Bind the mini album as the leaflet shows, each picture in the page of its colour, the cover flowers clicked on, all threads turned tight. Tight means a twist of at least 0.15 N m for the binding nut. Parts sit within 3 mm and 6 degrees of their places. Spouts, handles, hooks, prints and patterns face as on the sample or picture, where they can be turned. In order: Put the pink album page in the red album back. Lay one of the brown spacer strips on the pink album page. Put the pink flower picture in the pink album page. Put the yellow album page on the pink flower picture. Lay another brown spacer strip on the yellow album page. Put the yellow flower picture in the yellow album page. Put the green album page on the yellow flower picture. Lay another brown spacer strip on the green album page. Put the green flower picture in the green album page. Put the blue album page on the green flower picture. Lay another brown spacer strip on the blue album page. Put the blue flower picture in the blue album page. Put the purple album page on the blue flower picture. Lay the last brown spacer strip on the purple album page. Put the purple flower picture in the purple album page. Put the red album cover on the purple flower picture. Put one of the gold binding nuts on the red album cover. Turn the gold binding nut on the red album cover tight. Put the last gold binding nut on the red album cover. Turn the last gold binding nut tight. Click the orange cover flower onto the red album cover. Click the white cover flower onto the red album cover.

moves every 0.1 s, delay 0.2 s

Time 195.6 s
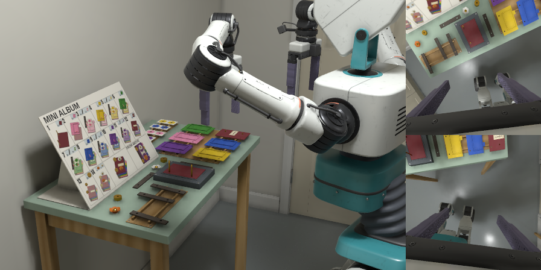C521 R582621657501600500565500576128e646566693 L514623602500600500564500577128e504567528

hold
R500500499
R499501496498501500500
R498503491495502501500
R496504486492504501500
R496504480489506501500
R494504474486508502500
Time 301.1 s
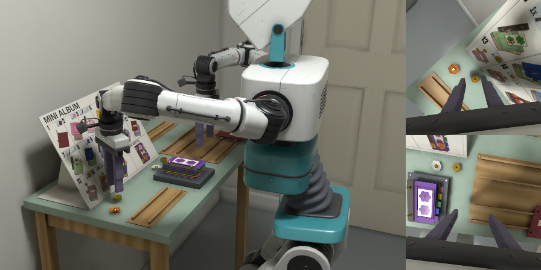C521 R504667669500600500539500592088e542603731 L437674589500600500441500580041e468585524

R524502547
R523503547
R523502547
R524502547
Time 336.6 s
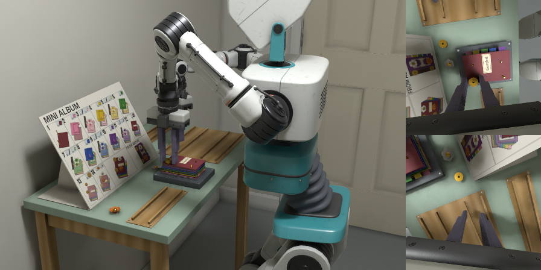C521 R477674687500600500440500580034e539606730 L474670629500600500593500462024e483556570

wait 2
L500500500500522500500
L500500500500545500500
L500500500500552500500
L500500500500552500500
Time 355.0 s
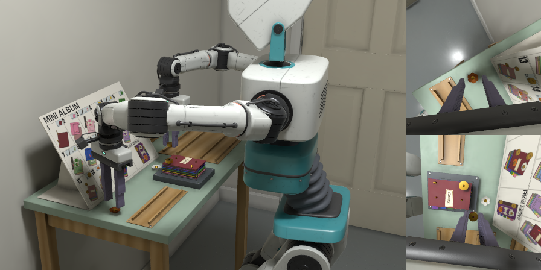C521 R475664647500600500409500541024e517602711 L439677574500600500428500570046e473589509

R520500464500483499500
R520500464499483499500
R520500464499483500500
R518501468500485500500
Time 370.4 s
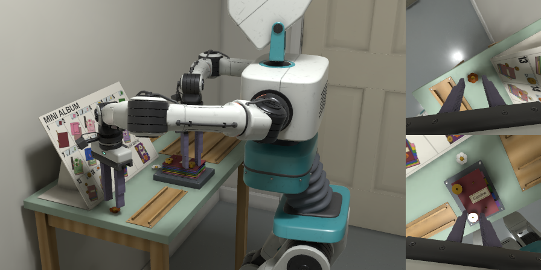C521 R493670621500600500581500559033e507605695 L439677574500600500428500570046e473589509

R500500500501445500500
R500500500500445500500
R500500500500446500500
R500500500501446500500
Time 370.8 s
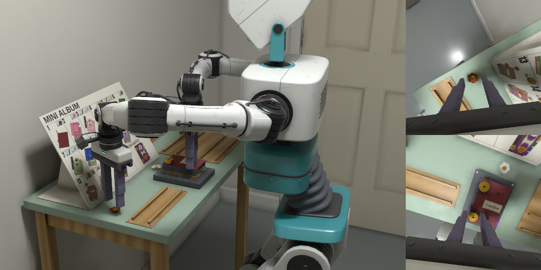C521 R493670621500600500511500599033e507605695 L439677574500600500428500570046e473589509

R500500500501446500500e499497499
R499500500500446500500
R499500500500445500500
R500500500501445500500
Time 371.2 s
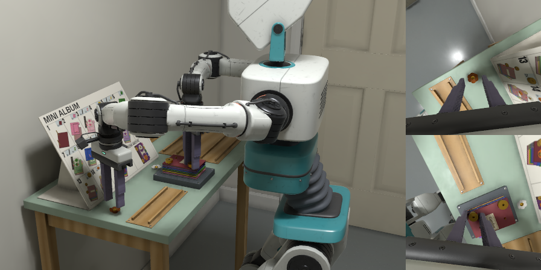C521 R493670621500600500434500575033e507605695 L439677574500600500428500570046e473590509

R500500500501446500500
R500500500500446500500
R500500500500446500500
R500500500500445500500e500497500
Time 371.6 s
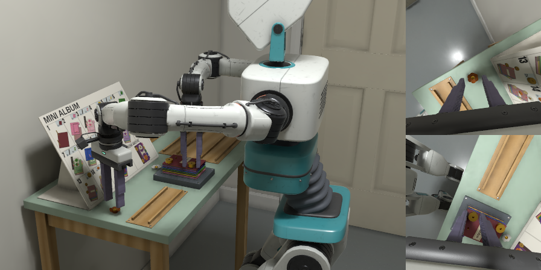C521 R492670621500600500400500502033e507606695 L439677574500600500428500570046e473590509

R500500500501445500500
R500500500501446500500
R500500500500446500500
R500500500500446500500
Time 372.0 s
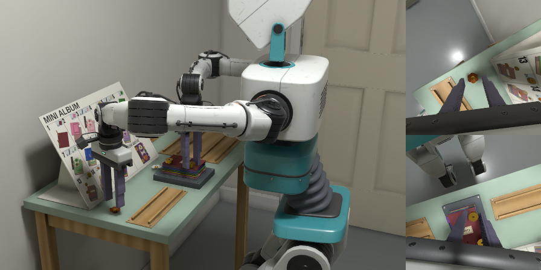C521 R492670621500600500432500427033e507605695 L439677574500600500428500570046e473589509

R500500500500446500500
R500500500500445500500
R500500500500445500500
R500500500500446500500e500497500
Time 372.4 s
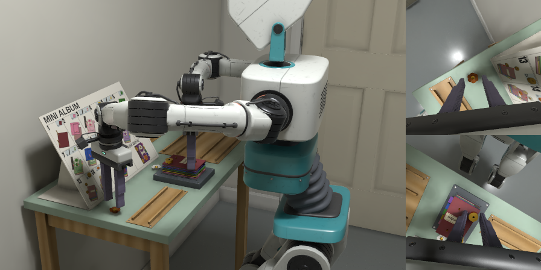C521 R492670621500600500508500400033e507606695 L439677574500600500428500570046e473589509

R500500500500446500500
R500500500500449500500
R500500500500469500500
R500500500500490500500
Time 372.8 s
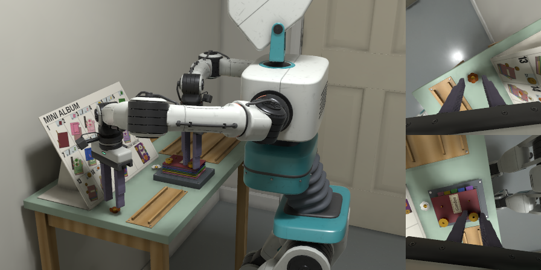C521 R492670621500600500579500439033e507606695 L439677574500600500428500570046e473590509

hold
R500500500500500500487
hold
hold
hold
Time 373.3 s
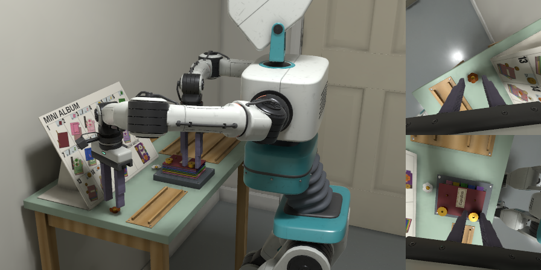C521 R492670621500600500593500464033e507606695 L439677574500600500428500570046e473590509

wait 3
R500500500500500500494
hold
hold
R500500500500523500500
R500500500500546500500
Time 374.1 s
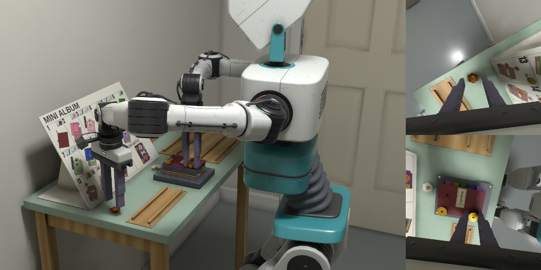C521 R493670621500600500593500464024e507606695 L439677574500600500428500570046e473590509

R500500500500554500500e500497501
R500500500500555500500
R500500500500554500500
R500500500500554500500
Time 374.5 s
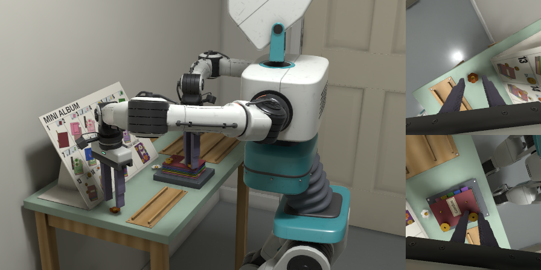C521 R493670621500600500551500414024e507606695 L439677574500600500428500570046e473590509

R500500500500555500500
R500500500499555500500e500497500
R500500500499554500500
R500500500500554500500
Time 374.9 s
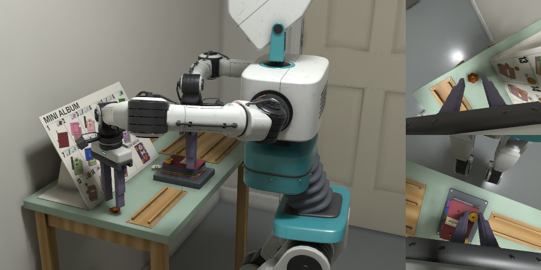C521 R493670621500600500471500404024e507606695 L439677574500600500428500570046e473590509

R500500500500554500500
R500500500500554501500
R500500500500555501500
R500500500499555500500
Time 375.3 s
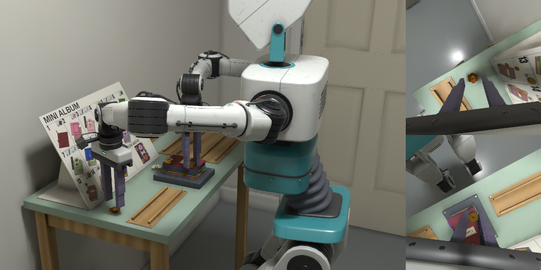C521 R493670621500600500410500457024e507605695 L439677574500600500428500570046e473590509

R500500500499554500500e500497501
R500500500500554500500
R500500500500555500500
R500500500500555500500
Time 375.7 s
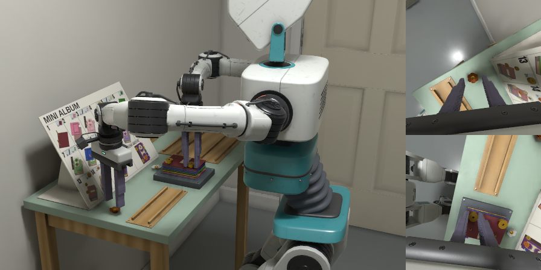C521 R493670621500600500407500538024e507605695 L439677574500600500428500570046e473590509

R500500500500554500500
R500500500500554500500
R500500500500555500500e500497501
R500500500500555500500
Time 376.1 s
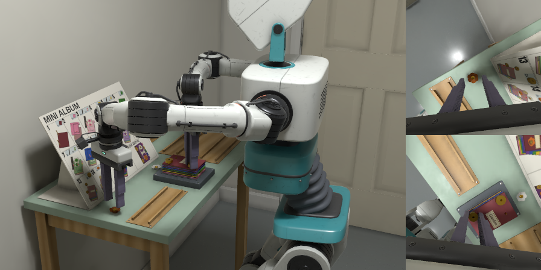C521 R493670621500600500466500594024e507606695 L439677574500600500428500570046e473590509

R500500500500554501500
R500500500500554501500
R500500500499554500500
R500500500499555500500e500499502
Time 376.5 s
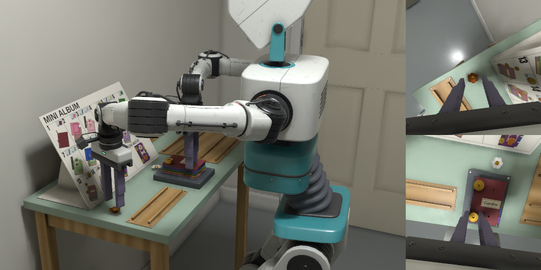C521 R493670621500600500547500588024e507605695 L439677574500600500428500570046e473589509

R500500500499555500500
R500500500500550501510
R500500500500531501509
R500500500500511500500
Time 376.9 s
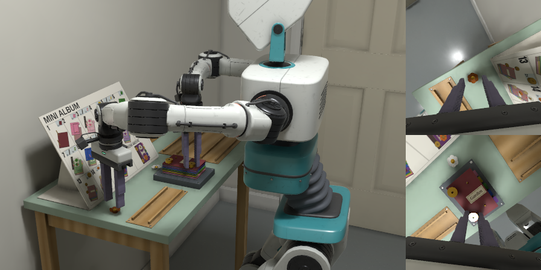C521 R493670621500600500597500525024e507605695 L439677574500600500428500570046e473590509

hold
hold
hold
R500500500500496500500
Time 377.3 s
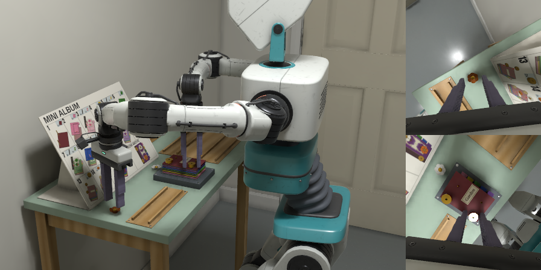C521 R493670621500600500600500507033e507605695 L439677574500600500428500570046e473590509

R500500500500477500500
R500500500500456500500e500498501
R500500500500447500500
R500499500500446500500
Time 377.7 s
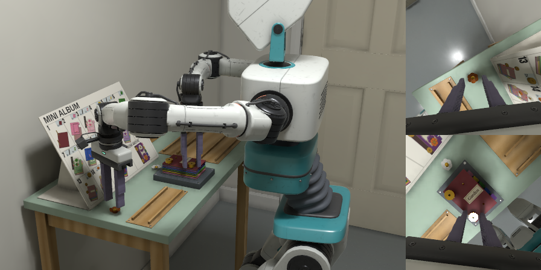C521 R493670621500600500595500531033e507605695 L439677574500600500428500570046e473590509

R500500500500446500500
R500500500500446500500
R500500500501445500500
R500500501501445500500e499497499
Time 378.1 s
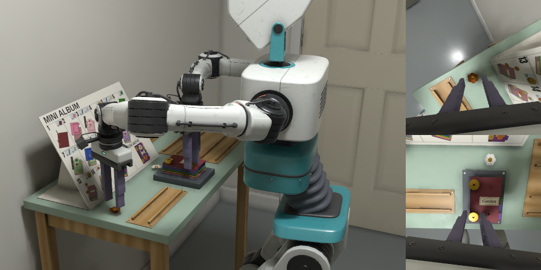C521 R493670621500600500541500591033e507605695 L439677574500600500428500570046e473589509

R500500500500446500500
R500500500500446500500
R500500500501446500500
R499500500501446500500
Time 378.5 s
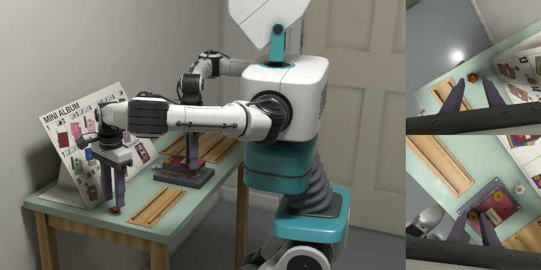C521 R493670621500600500460500592033e507605695 L439677574500600500428500570046e473590509

R499500500500445500500
R500500500500445500500e500498500
R501500500501446500500
R500500500501446500500
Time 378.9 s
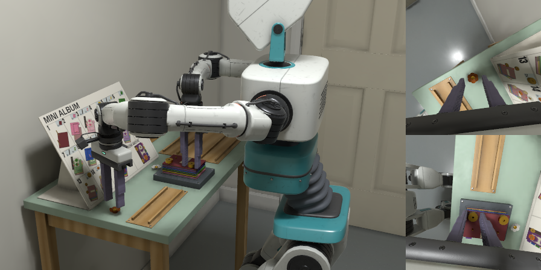C521 R492670621500600500405500532033e507606695 L439677574500600500428500570046e473590509

R500500500500446500500
R500500500500446500500
R500500500500445500500
R500500500500445500500e500497500
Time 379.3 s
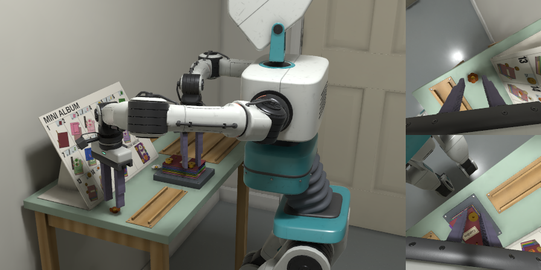C521 R493670621500600500412500452033e507606695 L439677574500600500428500570046e473590509

R500500500501446500500
R500500500500446500500
R500500500500446500500
R500500500500446500500
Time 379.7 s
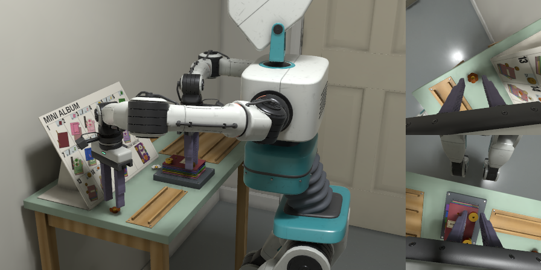C521 R493670621500600500477500403033e507605695 L439677574500600500428500570046e473590509

R500500500500445500500
R500500500500445500500
R500500500500446500500e500497500
R500500500501450500500
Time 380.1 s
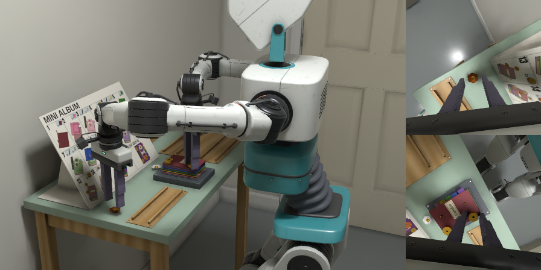C521 R493670621500600500557500418033e507606695 L439677574500600500428500570046e473590509

R500500500500469500500
R500500500500489500500
hold
R500500500500500500480
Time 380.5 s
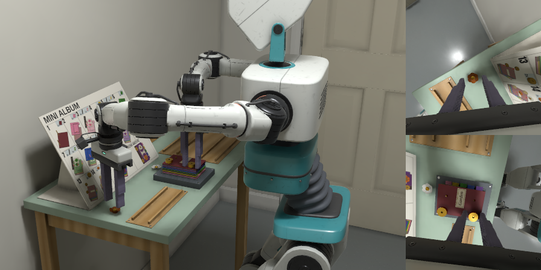C521 R493670621500600500593500463033e507606695 L439677574500600500428500570046e473590509

hold
hold
hold
hold
hold
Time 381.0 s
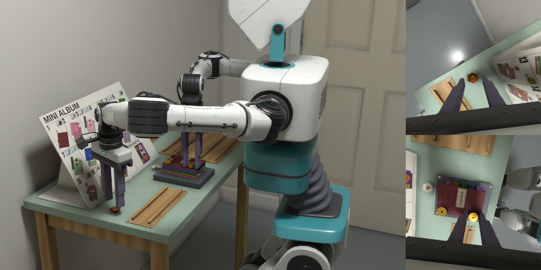C521 R493670621500600500593500464024e507606695 L439677574500600500428500570046e473590509

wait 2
R500500500500522500500
R500500500500544500500
R500500500500551500500
R499500500500551500500e500498501
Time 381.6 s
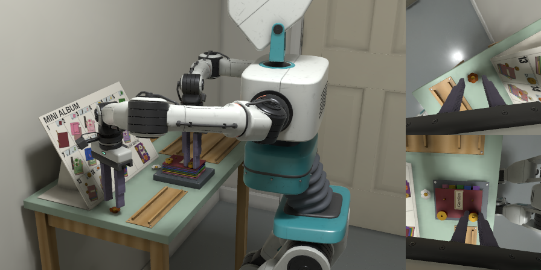C521 R493670621500600500582500443023e507606695 L439677574500600500428500570046e473590509

R499500500499551500500
R500500500500551501500
R500500500500551501500
R500500500500551500500
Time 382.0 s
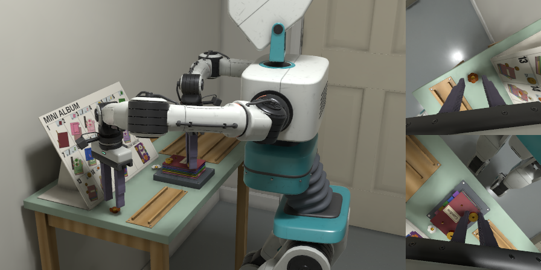C521 R493670621500600500518500402023e507606695 L439677574500600500428500570046e473590509

R500500500499551500500e500497500
R500500501499551500500
R500500501500551500500
R499500500500551500500
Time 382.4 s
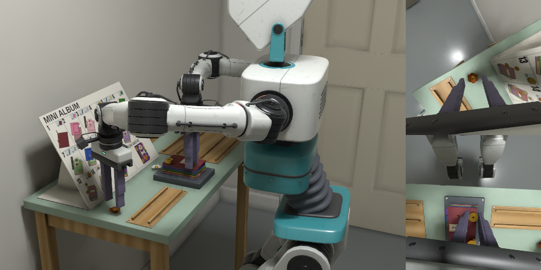C521 R493670621500600500444500417023e507605695 L439677574500600500428500570046e473590509

R499500500500551500500
R500500500500551501500
R500500500500551501500e500497501
R500500500500551500500
